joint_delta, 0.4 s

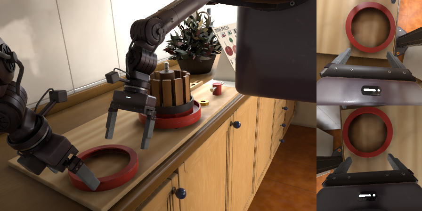R joints 92 28 -113 105 -42 3 -105, 431 31 53, 0 45 -89, 100 0 0, 110. L joints 101 64 -124 110 -46 16 -134, 430 202 54, 0 -45 -89, -100 0 0, 110. Torso joints 819. Base. Camera 12 466 360, 54 -76 -35, -83 -56 -7

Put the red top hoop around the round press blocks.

R483463484470524490503500 L464470500487534479510500 T501 B500500500
